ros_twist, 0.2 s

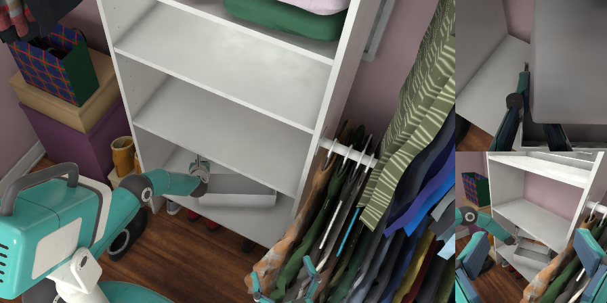R 308 -262 1032, 74 67 -7, 67 -73 15, 96. L 755 197 477, 74 36 -57, 45 -89 1, 2. Camera -43 -317 1937, 50 25 -83, 47 -88 1

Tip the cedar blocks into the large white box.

right_twist: {linear: {x: 0.000, y: 0.000, z: 0.000}, angular: {x: 0.00, y: 0.00, z: 0.00}}
right_gripper: {position: 0.096}
left_twist: {linear: {x: -0.034, y: -0.024, z: -0.005}, angular: {x: 0.24, y: -0.51, z: -0.03}}
left_gripper: {position: 0.000}
